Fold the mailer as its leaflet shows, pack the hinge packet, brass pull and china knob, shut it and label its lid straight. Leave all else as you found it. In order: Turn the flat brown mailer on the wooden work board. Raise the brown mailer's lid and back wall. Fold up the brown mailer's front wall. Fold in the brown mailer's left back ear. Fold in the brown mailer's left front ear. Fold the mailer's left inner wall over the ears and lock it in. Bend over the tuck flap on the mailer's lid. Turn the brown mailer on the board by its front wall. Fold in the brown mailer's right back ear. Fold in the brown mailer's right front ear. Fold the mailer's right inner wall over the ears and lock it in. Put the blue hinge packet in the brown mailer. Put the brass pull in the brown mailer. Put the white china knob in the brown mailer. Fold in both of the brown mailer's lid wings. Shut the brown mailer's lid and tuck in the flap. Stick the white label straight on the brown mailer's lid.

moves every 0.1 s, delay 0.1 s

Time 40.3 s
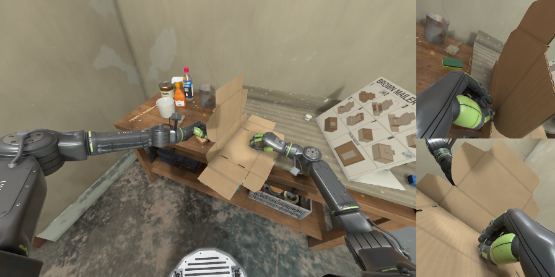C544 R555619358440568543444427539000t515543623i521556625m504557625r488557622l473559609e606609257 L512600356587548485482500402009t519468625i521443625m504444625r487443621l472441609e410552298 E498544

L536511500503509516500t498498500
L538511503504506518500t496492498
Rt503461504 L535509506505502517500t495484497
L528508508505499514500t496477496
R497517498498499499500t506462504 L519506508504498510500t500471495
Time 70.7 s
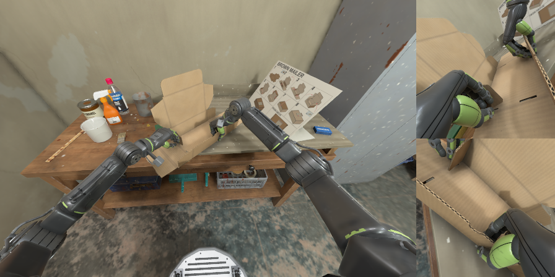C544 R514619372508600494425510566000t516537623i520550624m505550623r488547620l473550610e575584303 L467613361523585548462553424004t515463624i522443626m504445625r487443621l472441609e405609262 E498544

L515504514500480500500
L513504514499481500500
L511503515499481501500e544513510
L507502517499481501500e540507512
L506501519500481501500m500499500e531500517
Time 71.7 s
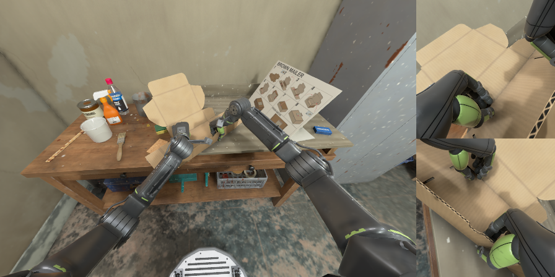C544 R513619372507600494425510565000t516537623i520550624m505550623r488547620l473550610e574584303 L475615378488585552520553418004t515463624i521443625m504444625r487443621l472441609e440613278 E498544

hold
hold
hold
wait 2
L498502501
hold
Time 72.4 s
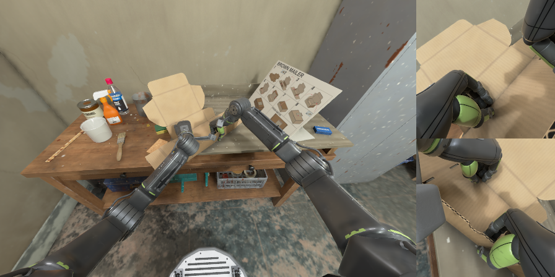C544 R513619372507600494425510565000t516537623i520550624m505550623r488547620l473550610e574584303 L476616380486585552523553419004t515463624i521443625m504443625r487443621l472441609e440612279 E498544

L498502502
hold
L499501502m500500501
L499500500
L498497490499506500500e482501496
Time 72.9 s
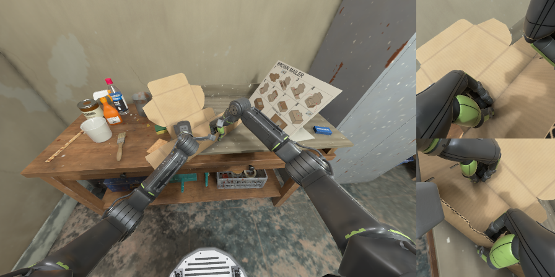C544 R513619372507600494425510565000t516537623i520550624m505550623r488547620l473550610e574584303 L475616380486585551523553419004t515462624i521443625m504443626r487443621l472441609e440613278 E498544

L496493478499513500500e465503488
L494491472500517500500
L495489472500518499500
L496485474499517500500m500500499
L496481477499517500500
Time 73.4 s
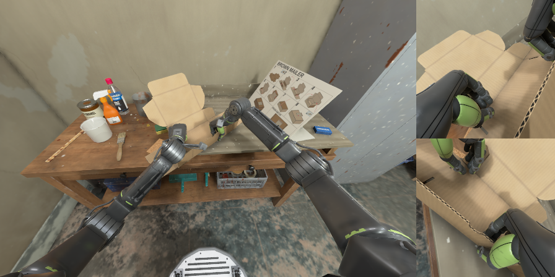C544 R514619372508600494425510565000t516537623i520550624m505550623r488547620l473550610e575584303 L474611367499585553501553415004t515462624i521443625m504443626r487443621l472441609e421613271 E498544

L495475481500518499500
L495470482500517499500
L501471478499514500500e471481500
L508479472499510500500e482488498
L516491467e498503494
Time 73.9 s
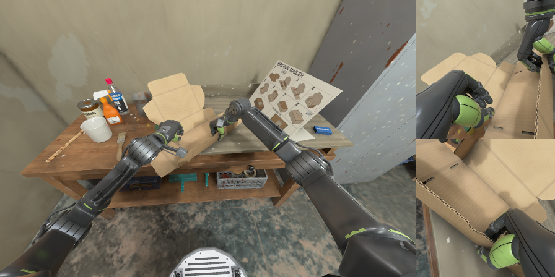C544 R514619372508600494425510565000t516537623i520550624m505550623r488547620l473550610e575584303 L473596353514585551477553419004t515462624i521443625m504444625r487443621l472441609e405605269 E498544

L523502463500498500500e514515493
L527507462500495500500
L528508462499494500500
L527508462499495500500
L525507463499495500500
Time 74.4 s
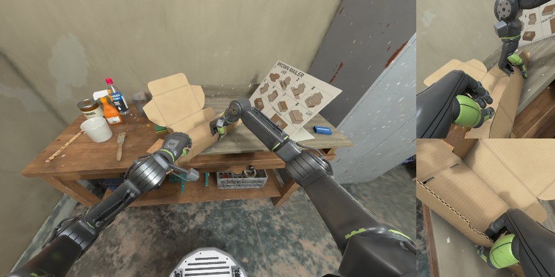C544 R514619372507600494425510565000t516537623i520550624m505550623r488547620l473550610e574584303 L486598332512585552481553418004t515462624i521443625m504444625r487443621l472441609e417615264 E498544

L516505478
L506502494
hold
L499501503500500500500
hold
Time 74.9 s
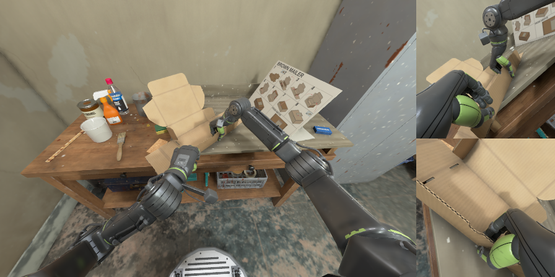C544 R514619372507600494425510565000t516537623i520550624m505550623r488547620l473550610e574584303 L491599323510585552484553417004t515462624i521443625m504444625r487443621l472441609e423619263 E498544

L500501502
L500503502
L500518501500502500500e489500489
L499534501500504500500e478501478
L490534504499506500500e468496476
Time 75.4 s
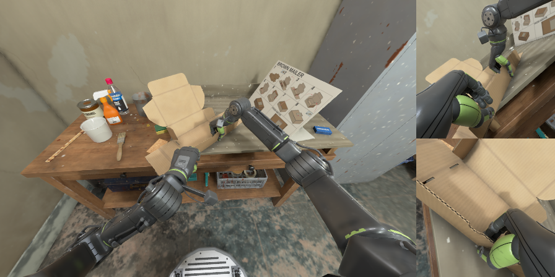C544 R513619372507600494425510565000t516537623i520550624m505550623r488547620l473550610e574584303 L491604323511584552482554417004t515462624i521443625m504443625r487443621l472441609e418619258 E498544

L481526508499507500500e460486481
L474513518500510500500
L470501528500513500500
L472495536499516500500
L478494540499517499500
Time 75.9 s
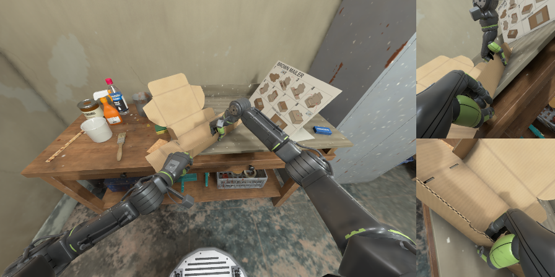C544 R514619372507600494425510566000t516538623i520550624m505550623r488547620l473550610e575584303 L480613331520585549466553422004t515462624i521443625m504444625r487443621l473441609e395604255 E498544

L487495539499517497500
L494496536498518496500
L500497530497516495500
L504498524496515495500m500499501
L506500519496513495500e497458529
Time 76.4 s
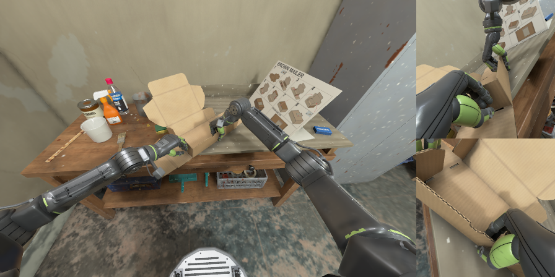C544 R514619372508599494425510565000t516537623i520550624m505550623r488547620l473550610e575584303 L477611348539585536446553434004t515462624i521443625m504444625r487443621l472441609e387583268 E498544

L505500515497509496500
L506501511496507497500
L508501509496507497500
L509501509497507497500i501499501
L514503508495510496500
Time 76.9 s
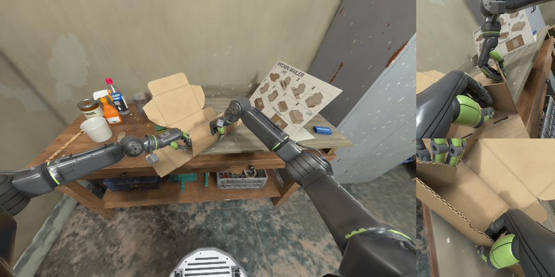C544 R514619372508600494425510565000t516537623i520550624m505550623r488547620l473550610e575584303 L480611353549584524439553441004t515462624i521445625m504443626r487443621l472441609e389575277 E498544

L520504507493513495500
L525503503494513494500i500498501
L525503499495510495500
L516502499497505497500
Li500497501
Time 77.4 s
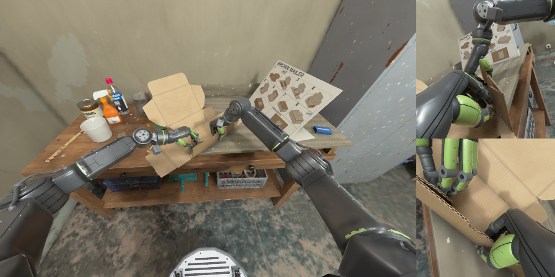C544 R514619372508600494425510565000t516537623i520550623m505549623r488547620l473550610e575584303 L491611354559580506433553449003t515462624i521447625m504443626r487443621l472441609e400585282 E498544

L494497498502496502500
L483490498505491505500i501494502
L476483500506487506500i500496501
L476481499506487506500i500498500
R502520498 L482480497505489505500
